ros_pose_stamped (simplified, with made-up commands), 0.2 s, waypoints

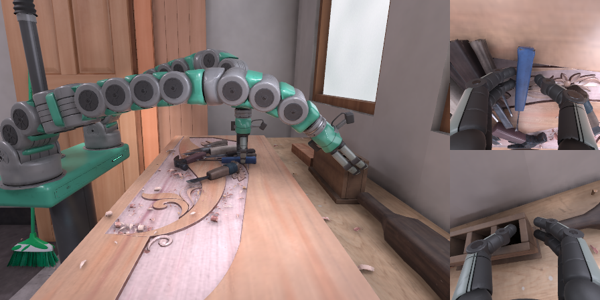R 1045 -273 118, 76 11 -64, -5 -97 -22, 28, tips 0 -23 145, 12 22 146, -12 22 146. L 738 -66 61, 0 0 -100, 7 -100 0, 31, tips 0 24 146, 12 -23 147, -12 -23 147. Camera 756 -955 333, -9 96 -26, 100 9 -1
right_pose: {position: {x: 1.0455, y: -0.2734, z: 0.1176}, orientation: {x: -0.902, y: 0.071, z: -0.415, w: 0.091}}
right_gripper: {position: 0.0278}
right_thumb: {thumb_x: 0.0000, thumb_y: -0.0230, thumb_z: 0.1454}
right_index: {index_x: 0.0115, index_y: 0.0219, index_z: 0.1462}
right_middle: {middle_x: -0.0115, middle_y: 0.0219, middle_z: 0.1462}
left_pose: {position: {x: 0.7379, y: -0.0657, z: 0.0613}, orientation: {x: -0.999, y: -0.036, z: 0.001, w: 0.001}}
left_gripper: {position: 0.0305}
left_thumb: {thumb_x: 0.0000, thumb_y: 0.0243, thumb_z: 0.1457}
left_index: {index_x: 0.0115, index_y: -0.0231, index_z: 0.1469}
left_middle: {middle_x: -0.0115, middle_y: -0.0235, middle_z: 0.1470}

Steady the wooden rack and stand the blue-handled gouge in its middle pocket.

right_pose: {position: {x: 1.0453, y: -0.2741, z: 0.1177}, orientation: {x: -0.902, y: 0.072, z: -0.415, w: 0.091}}
right_gripper: {position: 0.0280}
right_thumb: {thumb_x: 0.0000, thumb_y: -0.0230, thumb_z: 0.1449}
right_index: {index_x: 0.0115, index_y: 0.0223, index_z: 0.1463}
right_middle: {middle_x: -0.0115, middle_y: 0.0223, middle_z: 0.1463}
left_pose: {position: {x: 0.7379, y: -0.0659, z: 0.0583}, orientation: {x: -0.999, y: -0.034, z: 0.000, w: 0.001}}
left_gripper: {position: 0.0307}
left_thumb: {thumb_x: 0.0000, thumb_y: 0.0243, thumb_z: 0.1458}
left_index: {index_x: 0.0115, index_y: -0.0230, index_z: 0.1469}
left_middle: {middle_x: -0.0115, middle_y: -0.0230, middle_z: 0.1469}
